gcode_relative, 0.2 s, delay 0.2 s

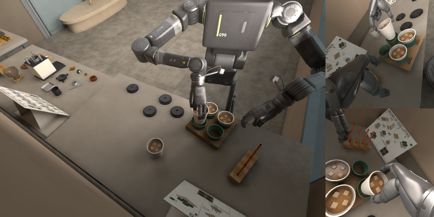R 431 -85 169, 0 0 -100, 96 26 0, 73, tips 15 3 125, 23 91 125, 6 90 125, -10 43 56, -22 42 51. L 431 165 150, 0 0 -100, -50 87 0, 85, tips 15 3 124, 24 -97 125, 6 -97 125, -10 -40 66, -21 -39 59. Base. Camera 967 -59 847, -58 -24 -78, -28 96 -9

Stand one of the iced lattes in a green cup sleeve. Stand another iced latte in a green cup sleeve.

T1 G91 G1 X0.0 Y0.1 Z-23.8 A0.0 B0.0 C0.0 S57.8
T2 G91 G1 X0.0 Y-0.3 Z0.1 A0.0 B0.0 C0.0 S84.8
